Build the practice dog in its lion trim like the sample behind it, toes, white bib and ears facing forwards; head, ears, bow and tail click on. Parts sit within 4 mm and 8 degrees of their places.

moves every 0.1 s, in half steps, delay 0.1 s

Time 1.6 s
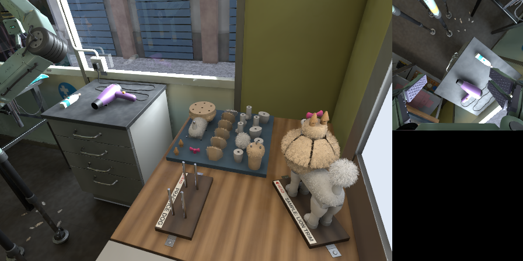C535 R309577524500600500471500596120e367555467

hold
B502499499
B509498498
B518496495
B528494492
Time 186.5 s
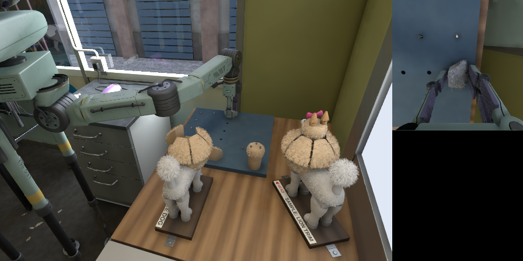C535 R527649499501600500531500595047e465594432

hold
hold
hold
hold
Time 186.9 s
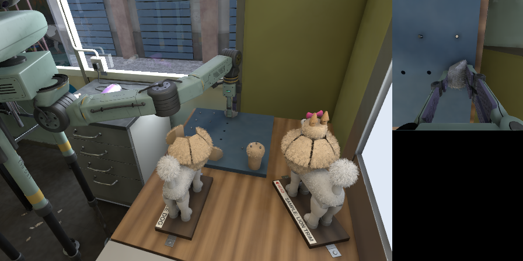C535 R527649499501600500531500595034e465594432

R500500500500500500495
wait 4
R500478498
R497454494
R489434475
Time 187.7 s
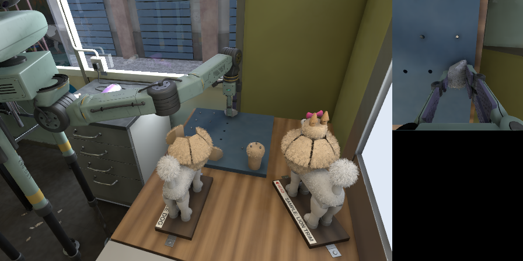C535 R527646499501600500531500595034e465593432

R481428452
R474430429
R467442418
R464448411
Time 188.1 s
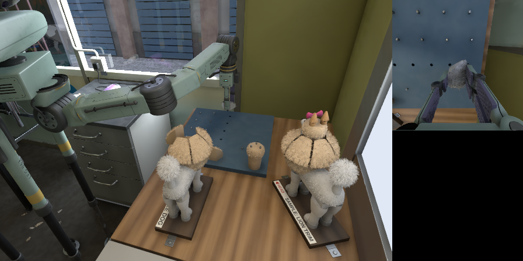C535 R522631487502600500531499595034e464585421

R462450407
R462450409e463460415
R464450409500502504500e457454421
R464450411
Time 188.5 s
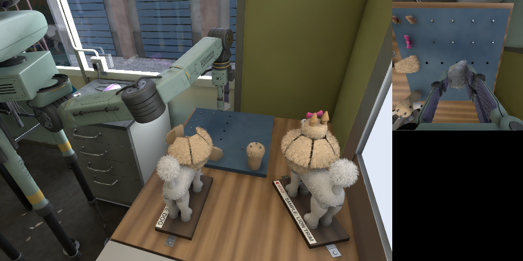C535 R514620467502600500531499595034e457579401

R464450409
R464450409
R464448407
R464450409
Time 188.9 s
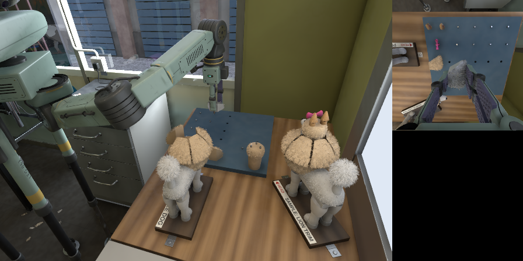C535 R506609448501600500532499595034e447572386

R464448407
R464450411
R464450409
R464450409e432462458
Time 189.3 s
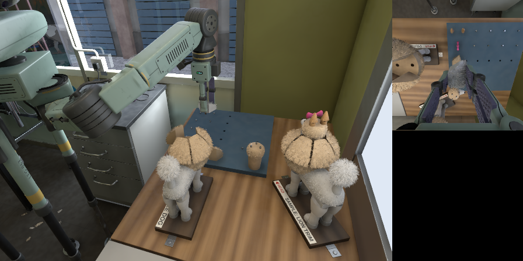C535 R498598428501600500532499595034e435569373

R466452412e432460464
R465464416e441482467
R469486422e452502466
R480528447e467520468
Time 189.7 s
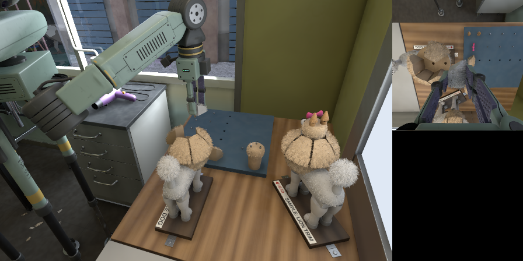C535 R490589409501600501532499595034e421563365

R489562473
R497566490
R500550496
R500524500
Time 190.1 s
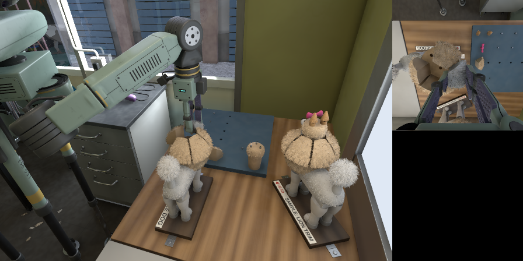C535 R488600403500600500532500595034e416569358

hold
R500500500
hold
R500498500
R500484500
R500470500
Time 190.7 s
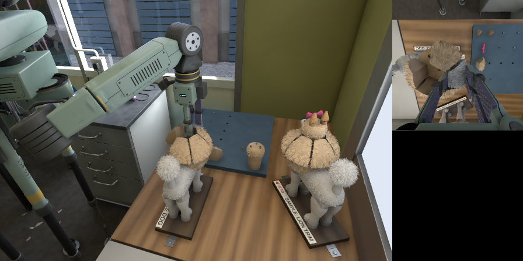C535 R488602403500600500532500595034e415571358

R500460500
R500458500
R500460500
R500468502
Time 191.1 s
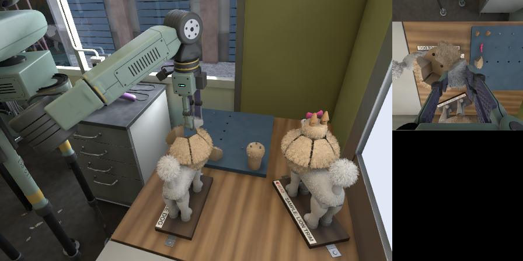C535 R488594403500600500532500595034e416567360

R500480502
hold
hold
hold
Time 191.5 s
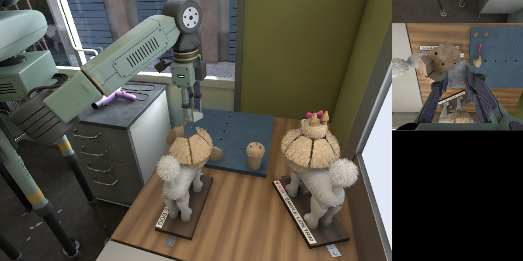C535 R488590404500600500532500595034e416565361

R500516498
R500532498498500498500
R500542500
R502544500
R500542500
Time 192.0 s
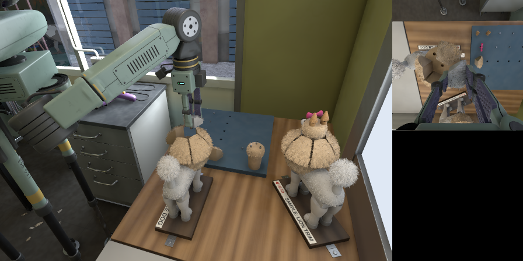C535 R488595403501600499532500595034e416567359

R500538500
R500522500
hold
hold
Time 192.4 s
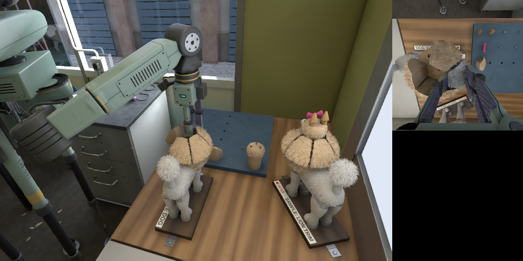C535 R488603403501600499532500595034e415571357

hold
R500502500500498500500
R500506500498498500500
R500510500
R500510500e492498497
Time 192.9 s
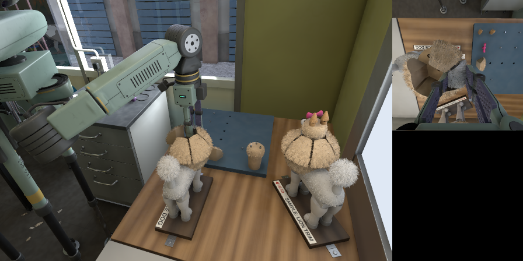C535 R488604403501600499531501595034e415572357

R500510500e490492499
R500510500e488488499
R500510500e490488499
R500510500e490488499
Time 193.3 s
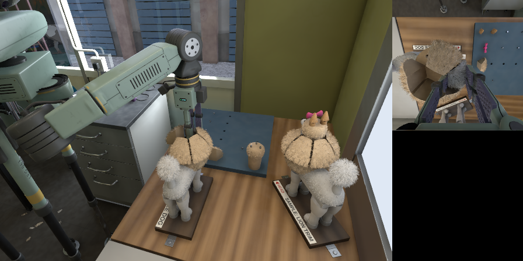C535 R488606403501600499531501595034e414570357

R500506500e496492502
R500502500e496498500
hold
hold
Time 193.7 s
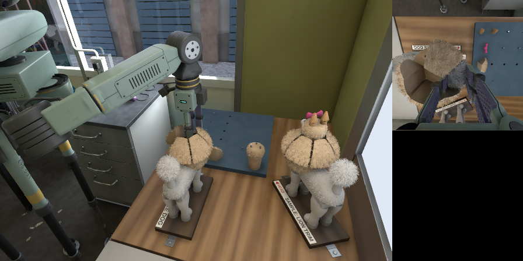C535 R488607404501600499531501595034e413568357

hold
R500502500500500500510
hold
hold
hold
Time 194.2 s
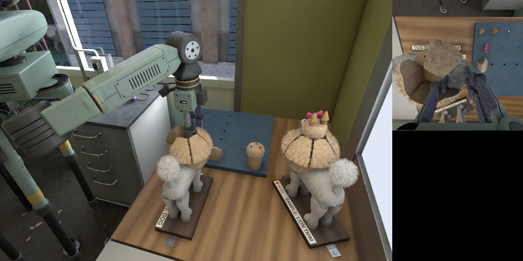C535 R488607403501600499531501595040e413569357

hold
hold
R500480500
R500458500
R500436500
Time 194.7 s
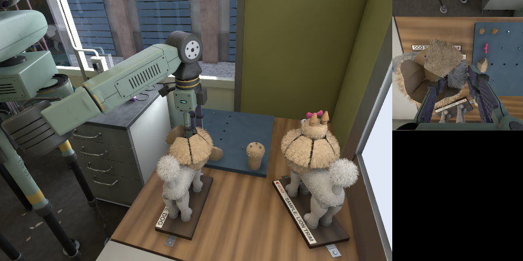C535 R488606403501600499531501595044e413568358

R500422502
R503426506
R509444513500500500503
R517486526500500500503
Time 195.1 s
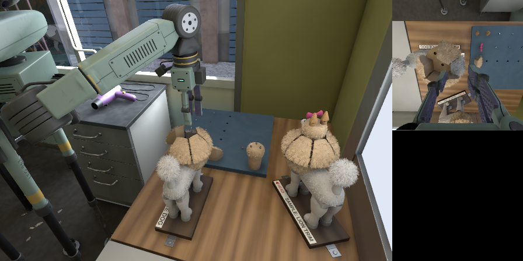C535 R488591404501600499531501595044e414561362

R526520539500500500500
R527538541
R524542535
R517538528
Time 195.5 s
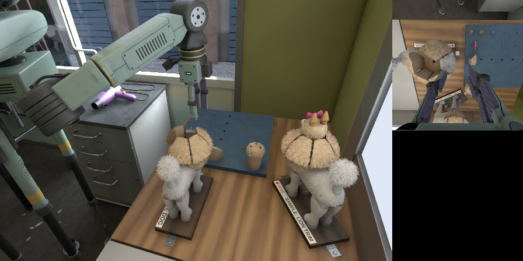C535 R493592411501600499531501595047e420561365

R515538524502500500500
R519554528
R522574533e524524505
R522586535
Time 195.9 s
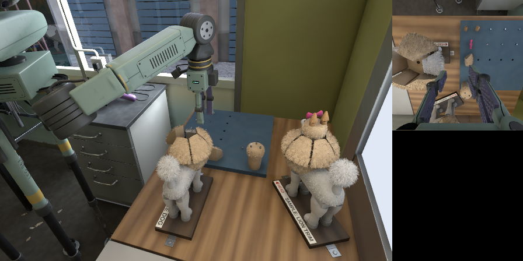C535 R497602417501600500531500595047e425565367

R522590535
R522586533
R521580531
R514564522502500500500
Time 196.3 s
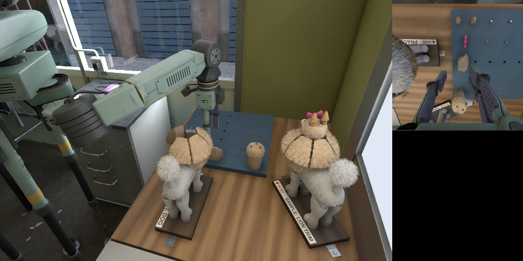C535 R502621425500600499531500595047e432572368

R505544511
R502522502
hold
hold
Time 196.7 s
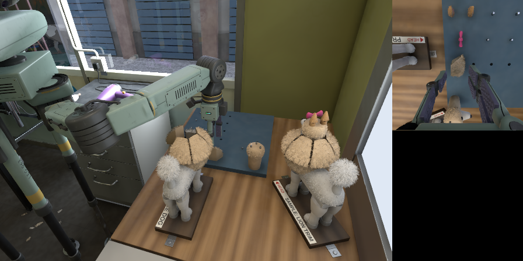C535 R504631428500600500531500595047e435577369

hold
Re496486502
Re491464507
Re489450511
Re488450513
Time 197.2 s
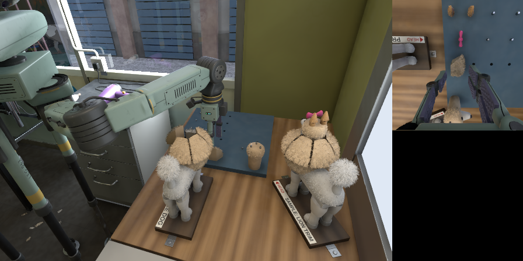C535 R504631428500600500531500595047e434574370

Re491460511
hold
hold
hold
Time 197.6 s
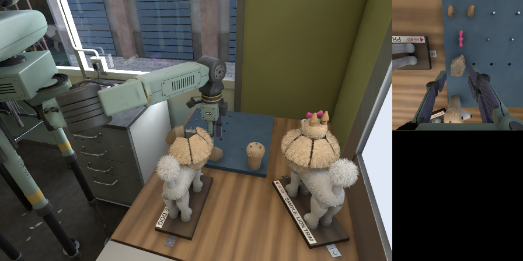C535 R504631428500600500531500595047e432566372

R500514500e505520494
R500528500e509540489
R500540500e509540489
R500548500
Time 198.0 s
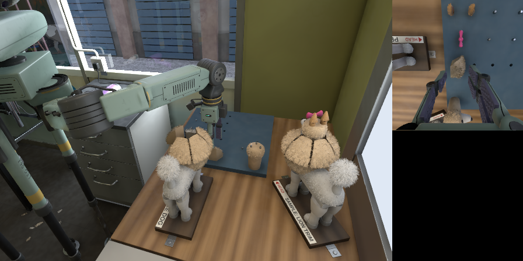C535 R504634428500600500531500595047e433570371

R500550500
R500548500
R500540500
R500530500
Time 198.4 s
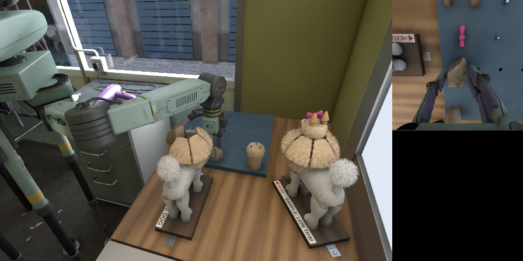C535 R504644428500600500531500595047e434576369

R500516500
hold
R500500500
R500500500500502500484
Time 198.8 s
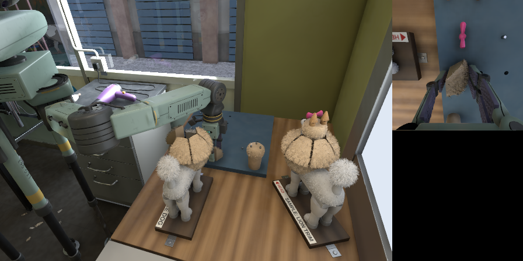C535 R504649428500600500531500595047e435578369

hold
hold
hold
hold
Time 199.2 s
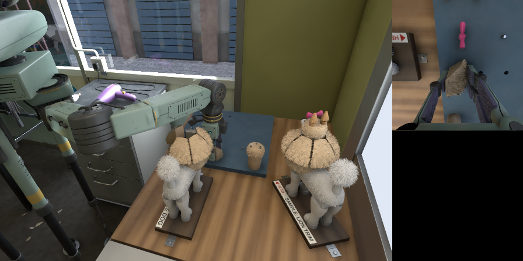C535 R504649428500600500532500595035e435578369

hold
R500500500500500500496
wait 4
R500480500
R500456500500504500500
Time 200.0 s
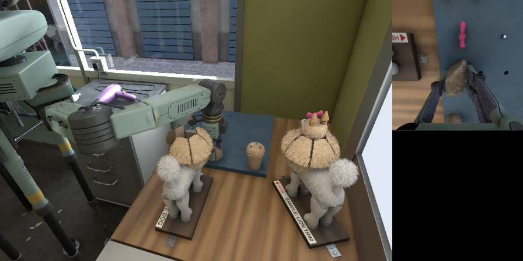C535 R504648428500600500532500595034e435578369

R496430496500514500500
R493412491500528500500
R487402486500544500500e480470496
R484400482500556502500e480470498
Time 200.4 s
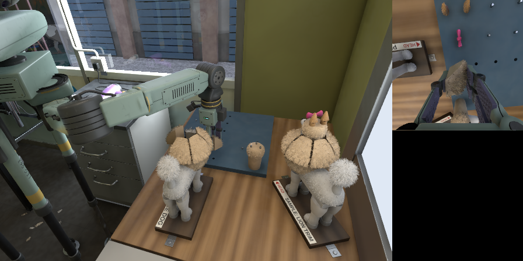C535 R503632426501600500546499589034e432571369

R484404480500562502500e482474498
R484404480500564500500e484474500
R482408480500564500500
R484410478500564502500
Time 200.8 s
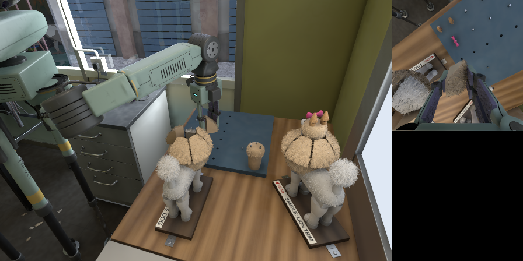C535 R499611422501600500581499559034e428565368

R484422480500564502500e485474504
R484436480500564500500e486484498
R484454480500564500500e480480498
R484464480500564502500e486490496
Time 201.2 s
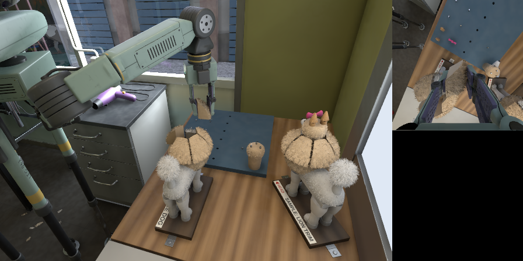C535 R495595418500600500599500515034e423558369

R484470480500564502500e487494494
R484474480500564500500
R482474480500564500500e478486496
R484480480500562500500e483500490
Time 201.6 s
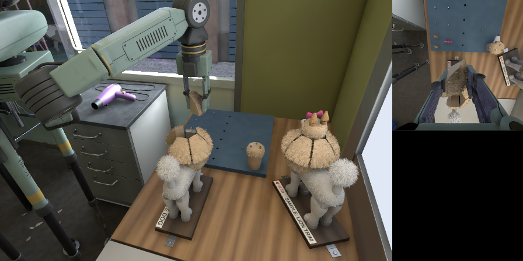C535 R492588413500600500594500467034e419555368

R486488480500564500500e481494492
R484492480500564502500e483498490
R482494480500564502500e485506488
R484498480500562500500e481502488
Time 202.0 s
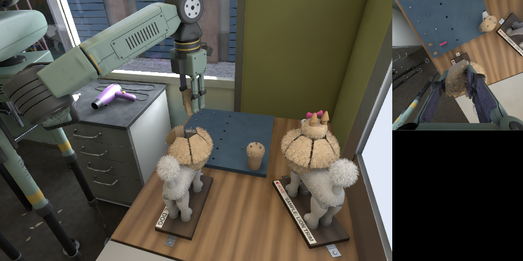C535 R488586409500600500568501427034e415554366

R484498480500564500500e483508486
R484496482500562500500e485508486
R484498480500562500500e490516485
R484498480500562502500e487512486
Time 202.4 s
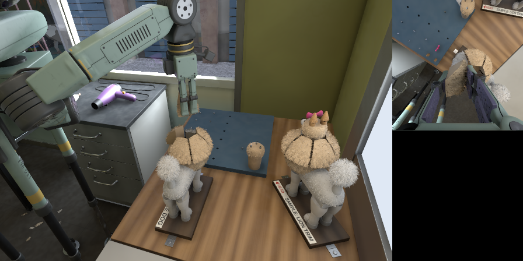C535 R485585405500600500527500404034e411555363

R484498480500564502500e483504490
R484498480498564500500e481502490
R484498480498564500500e481510486
R484498480500564500500e487512486
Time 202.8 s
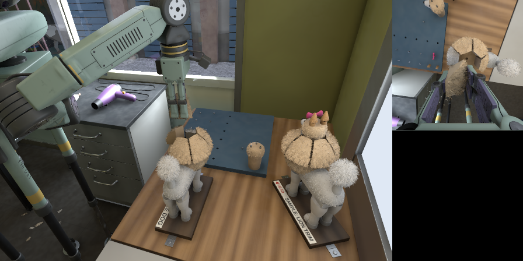C535 R481585400500600500479500402034e408557361

R484498478500566500500e483508488
R484498480500564500500e483506490
R482496480500564500500e485510488
R482496480500564500500e485508490
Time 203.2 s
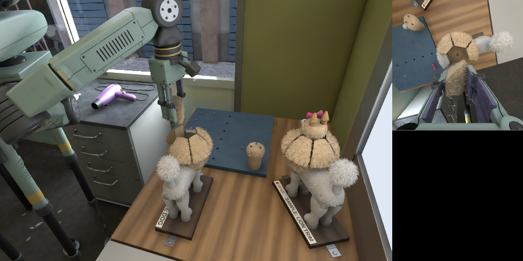C535 R477584396500600500436500423034e404559358

R484498480500564502500e483508490
R484502480500562500500e481504492
R486516482500554500500e481512488
R487534486500546500500e480516486
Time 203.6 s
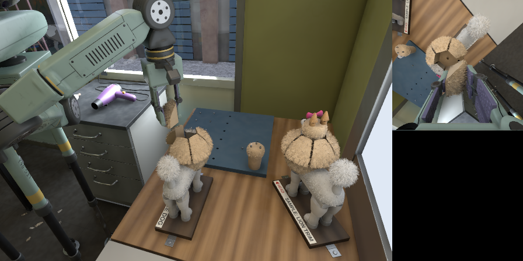C535 R474584391500600500408500461034e400561356

R493560491500532500500
R496574496500514500500
R500566498500506500500
R500546500
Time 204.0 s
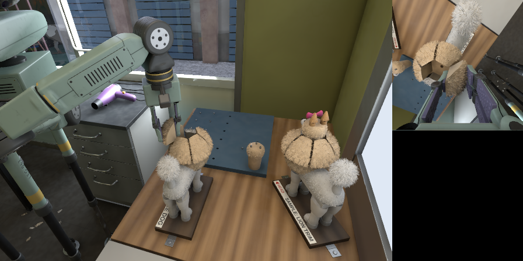C535 R472597390500600500402500480034e396566352

R500526500
hold
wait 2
R498502500
R498506500
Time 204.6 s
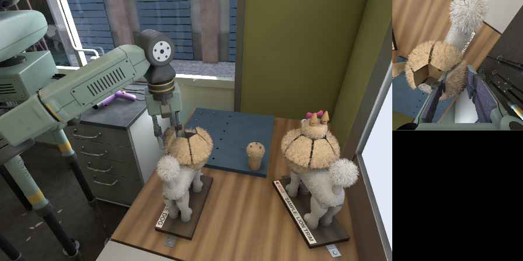C535 R472602390500600500402500480034e396569351

R498508500502500500500
R498510500
R500510500
R500508500
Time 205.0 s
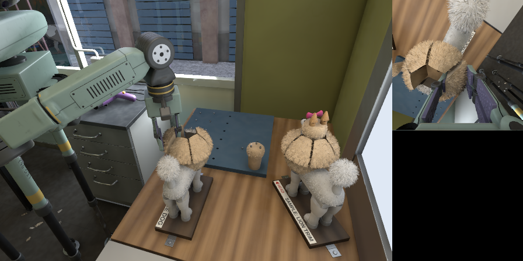C535 R472604390500600501402500480034e395570350

R500508500
R500510500
R500510500
R500508500
